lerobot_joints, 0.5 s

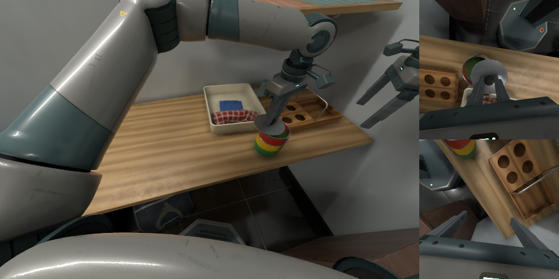R joints 126 61 -123 91 -74 89 -46, 592 -493 205, 1 0 -100, 94 -33 0, 128. L joints 109 -5 -98 85 111 -82 127, 525 -162 183, -1 0 -100, -64 76 1, 26. Torso joints 629. Base. Head 8 52. Camera 130 8 546, 61 9 -79, 14 -99 0
{"right_j1.pos": 125.7, "right_j2.pos": 61.4, "right_j3.pos": -122.9, "right_j4.pos": 90.9, "right_j5.pos": -74.0, "right_j6.pos": 88.7, "right_j7.pos": -45.9, "right_grip.pos": 100, "left_j1.pos": 109.2, "left_j2.pos": -4.7, "left_j3.pos": -98.5, "left_j4.pos": 84.7, "left_j5.pos": 110.6, "left_j6.pos": -82.4, "left_j7.pos": 126.6, "left_grip.pos": 20, "t1.pos": 628.5, "forward.pos": 0.0, "left.pos": 0.0, "turn_left.pos": 0.0, "pan.pos": 8.0, "tilt.pos": 52.0}

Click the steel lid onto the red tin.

{"right_j1.pos": 125.9, "right_j2.pos": 61.3, "right_j3.pos": -122.8, "right_j4.pos": 90.8, "right_j5.pos": -73.9, "right_j6.pos": 88.8, "right_j7.pos": -45.9, "right_grip.pos": 100, "left_j1.pos": 107.3, "left_j2.pos": -9.7, "left_j3.pos": -100.2, "left_j4.pos": 77.6, "left_j5.pos": 109.6, "left_j6.pos": -81.2, "left_j7.pos": 124.4, "left_grip.pos": 6, "t1.pos": 627.1, "forward.pos": 0.0, "left.pos": 0.0, "turn_left.pos": 0.0, "pan.pos": 8.0, "tilt.pos": 52.0}
